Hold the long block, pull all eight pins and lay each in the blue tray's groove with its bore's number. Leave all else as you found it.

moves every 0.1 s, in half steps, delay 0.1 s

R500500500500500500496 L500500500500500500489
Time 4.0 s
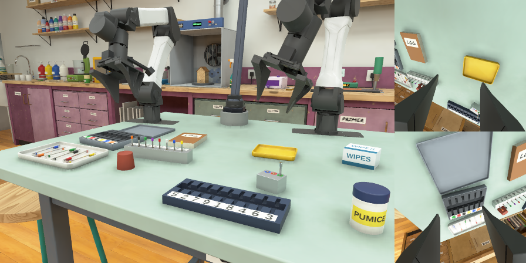C513 R448527464506589454580468449075 L545527421459591491575529440075

R505498486500492500500 L488498493507494502500
R510496468498478501496 L470496481516482506485
R517494444496458501500 L449492472529468509500
R520494427493442504495 L438486467540454512489
R522498418489432505500 L429484465549446512500
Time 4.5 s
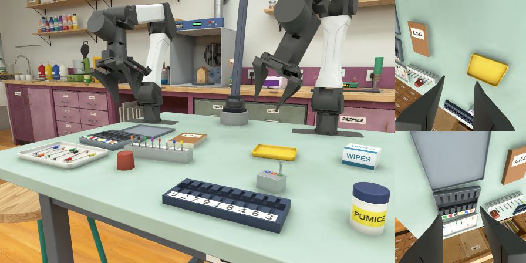C513 R449527460511589455586468459067 L541526419457590495579536451053

R523500420486428504496 L429486465552444511489
R524504424484428502500 L431488466554444509500
R524508426482428503496 L436488469556444508489
R523510430480428501500 L437486471557446506500
R524512432477430500500 L439488472559448503500
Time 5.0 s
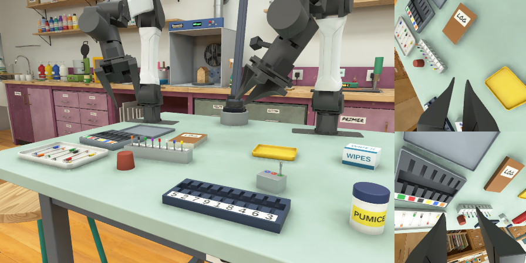C513 R455528440535584460593470520054 L523523410447584512584552513020

R521512430475432498500 L438492475558450501500
R523516428473432499500 L434498478560450499500
R522518426470434497500 L434502478561452497500
R522522426468434496500 L433506474563452496500
R520524433469440493500 L438510477557460496500
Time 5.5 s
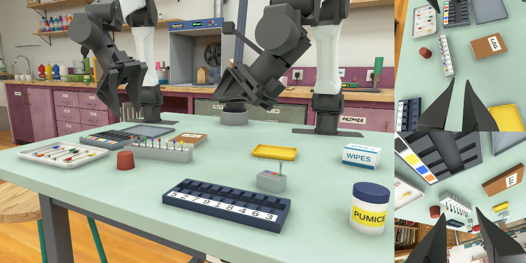C513 R459531426554577467572479567054 L509521405440576525571536561020

R518526444476452494500 L449514478547468496500
R515522455482466494500 L458514482534476497500
R512516466487478497500 L469514485524484498500
R507510478491486498500 L479510491514492498500
hold
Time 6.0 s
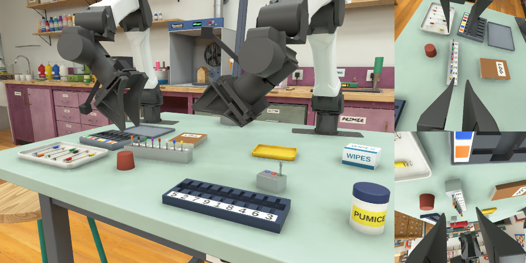C513 R462536413567570475542492590054 L498524400435567534552507585020

hold
hold
R517514494501504496496 L493514514498502501500
R530526490502508491500 L490528525494504502500
R533534491502508491500 L491542529496506501500
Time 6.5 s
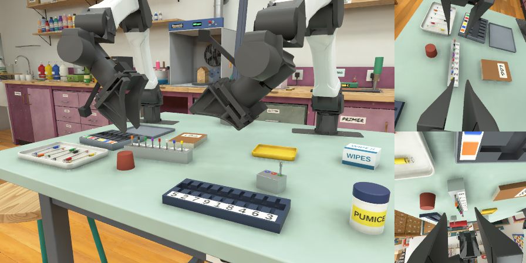C513 R464537411568568474542493590050 L497526401435567534552507585020

R524530496502504493500 L495538520
R514520498501502496500 L498522509498502501500
L499510502
hold
hold
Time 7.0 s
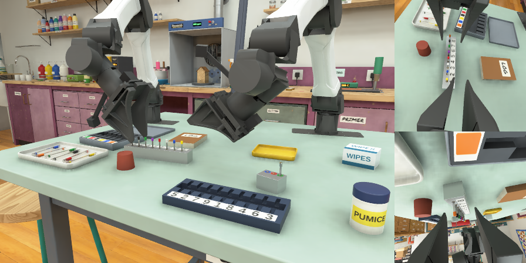C513 R467542410570566471545492589050 L496532404435568535554509584020

R514520496502498501497 L499498504
R523536492502498501497 L500494506501500502500
R523542492 L500496508
R515534496 L499500511
R508522498502500501500 L498502509
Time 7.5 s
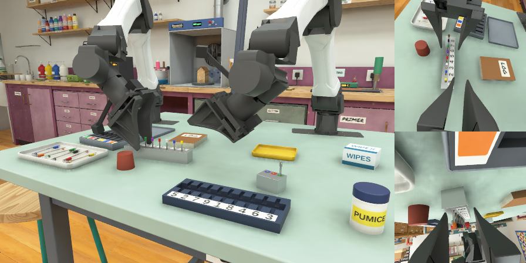C513 R470546409569567473544491590047 L496532405435567535554508584020

R504514499502500501460 L498502509
R502510499502500501460 L500504508499502504500
R502506501502500499470 L500504508
R503506505502494499500 L500504508
R506508509502488499500 L500504508
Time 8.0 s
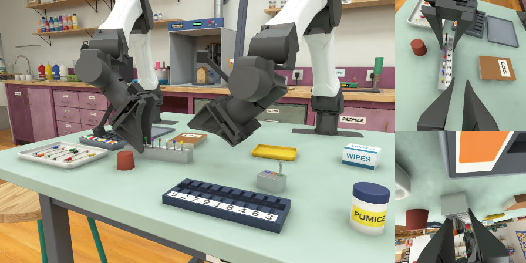C513 R471548408569567473544491590030 L496534406435567536554509584020

R509508518502478499500 L500508508
R508508523502472499500 L500512508501500502500
R508508525504474499500 L500510506
R507512525506480500500 L500510506
R495530528511488510500 L499508504
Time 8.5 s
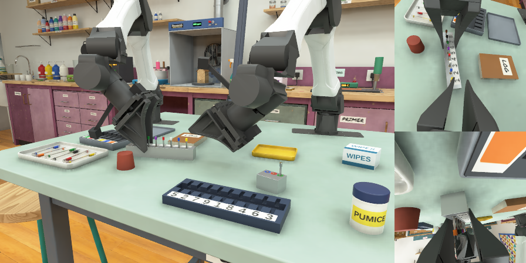C513 R472548411573567484528493596030 L496538408434567535554509584020

R482550536517492516500 L500510506502502501500
R470570543525496525500 L499508504
R461586549529496532500 L498510507
R460590552531496531500
hold
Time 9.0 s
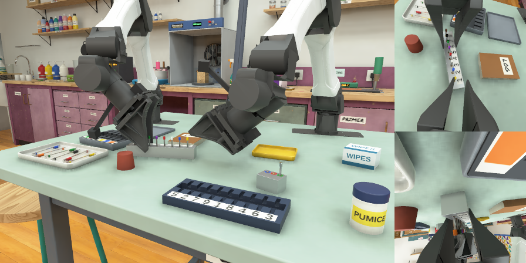C513 R472549411572568485526493596030 L496539408434566536555509583020

L501506502
hold
L497508505
L494514500
L488520493
L486524493500500500500
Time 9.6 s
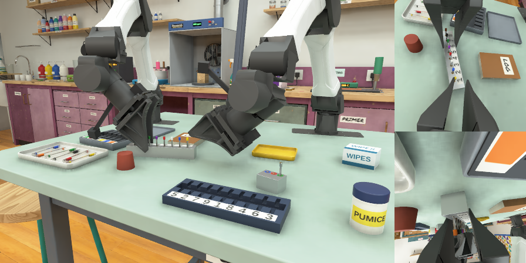C513 R472549411572568486526492596029 L496540408434566536555509583020

L485522498500500500500
L487516499
L492512500
L496508499
hold
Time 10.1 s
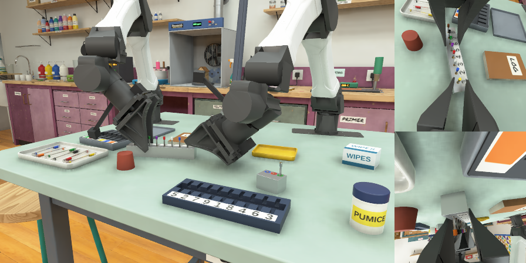C513 R472549411572568486526492596029 L494544407434566536555509583020

hold
L496504501499500498479
hold
hold
R460588554529496532500
hold
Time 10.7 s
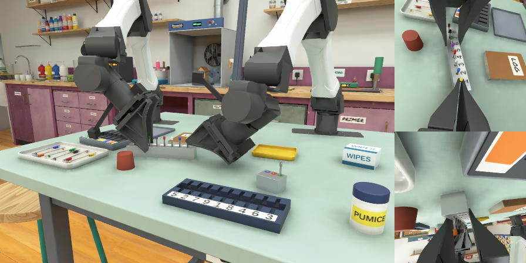C513 R472549411572568486526493596029 L494544407434566536555509583004

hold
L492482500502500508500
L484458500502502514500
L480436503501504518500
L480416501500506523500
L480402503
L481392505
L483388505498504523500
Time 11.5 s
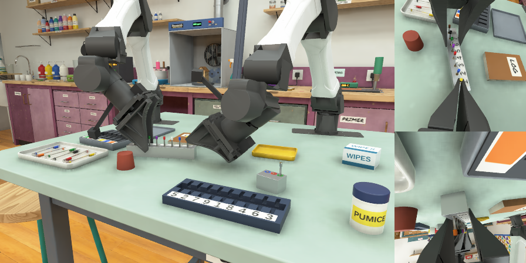C513 R472549411572568486526493596029 L493543407434566536554508584004

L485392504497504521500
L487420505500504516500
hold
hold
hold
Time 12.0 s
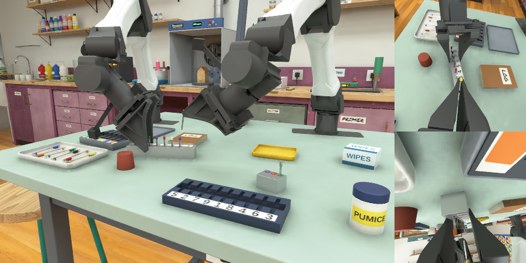C513 R472549411572568486526493596029 L492528406430563534554515583003

L506490492488506503500
L515486471469510500500
L521484455450518498500
L529484443437524498500
L533492438433528495500
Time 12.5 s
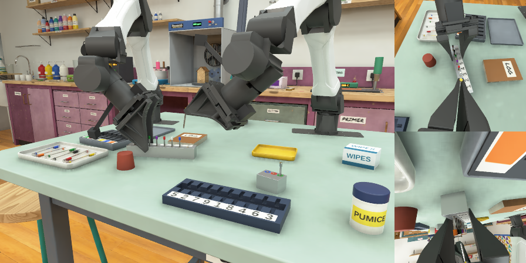C513 R472549411572568486526493596029 L494527403432567530558524578003

L537502437432530491500
L537506437432532486500
L537508437432534485500
L537508437433536482500
L537510437436536477500
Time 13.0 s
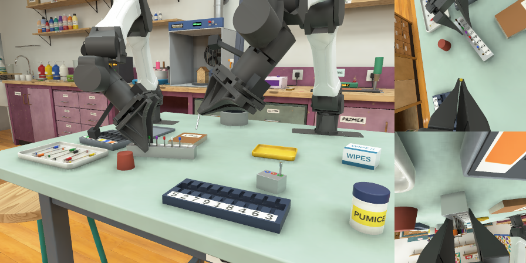C513 R472549411572568486526493596029 L501526390440580504575554540003

L532512438438538475500
L530512439437538471500
L531514436440538468500
L529518437442536466500
L529524435444536461500
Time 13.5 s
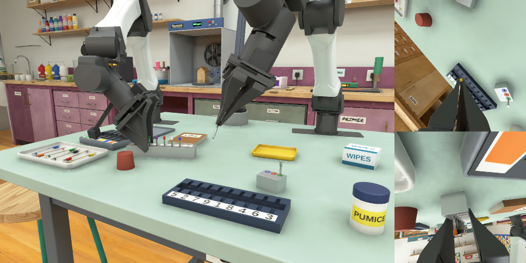C513 R472549411572568486526493596029 L510529374455586475589541482003

L527532435446536458500
L522536443455530460500
L516536450467524467500
L511534456480514478500
L511532462489506488500
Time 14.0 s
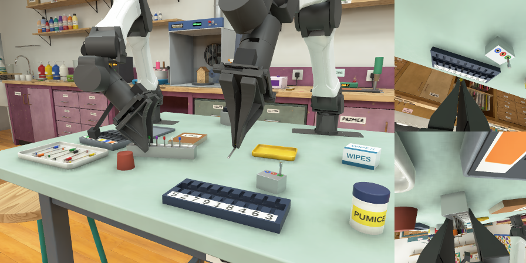C513 R472549411572568486526493596029 L516534361470582452588504452003

L502524477
L498514484
hold
hold
hold
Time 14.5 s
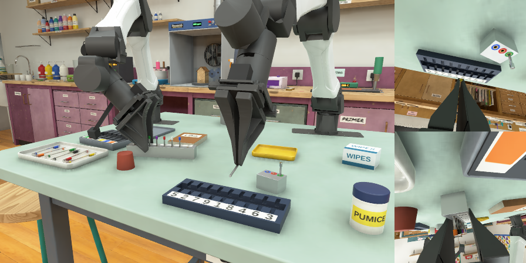C513 R472549411572568486526493596029 L517539355473581447585494448003

L489522490499500498500
L478540487
L480544487499498498500
L486530493
L489512497498500499500
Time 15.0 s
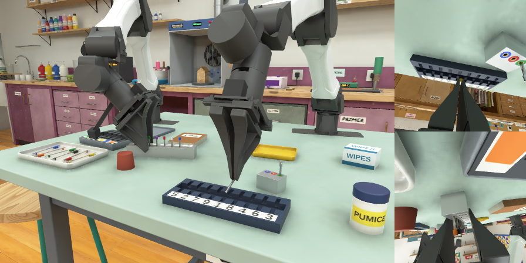C513 R472549411572568486526493596029 L514545354475581447585493449003

hold
hold
hold
L498506492500500500500
L501512487
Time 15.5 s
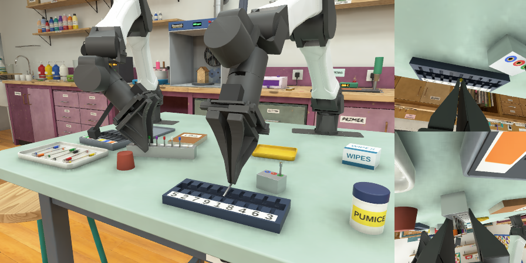C513 R472549411572568486526493596029 L514546354475581447585493449003

L497514490
L499514490
L499508490
L497506490
L498506492502500499500
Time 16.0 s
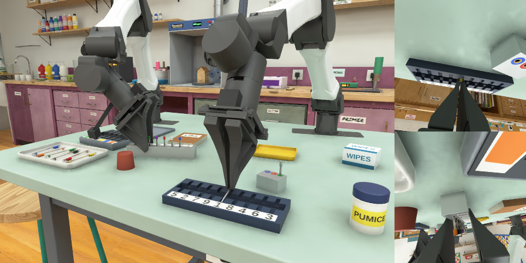C513 R472549411572568486526493596029 L513547352475581447585493448003

hold
hold
hold
L501506498500500500510
L501506498500500500509
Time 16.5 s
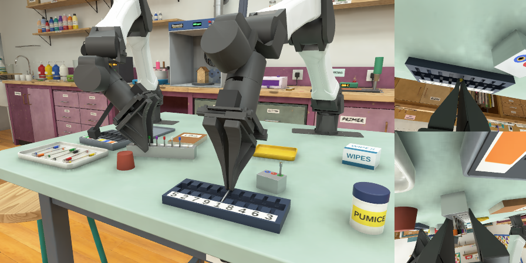C513 R472549411572568486526493596029 L513547351475581447585493448008

hold
hold
L502498508502500499508
L497478519503500503500
L500462531514492513500
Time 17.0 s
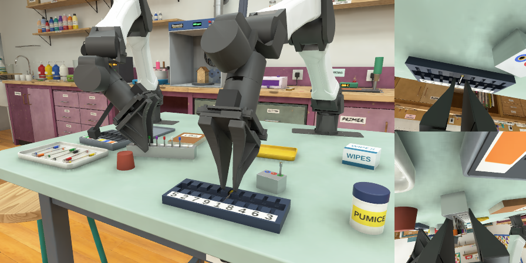C513 R472549411572568486526493596029 L512547352475581447585493448017

L498448542528480530500
L493448553542470541500
L488450559548464543500
L487458561552462540500
L484466560553462538500
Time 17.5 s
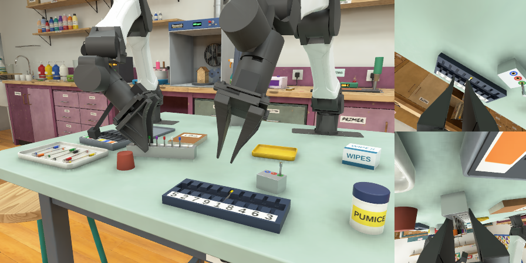C513 R472549411572568486526493596029 L511539363463586466591527469020

L483472560554462534500
L480478565557462531500
L477484570560462526500
L473488573563464521500
L473492573564464516500
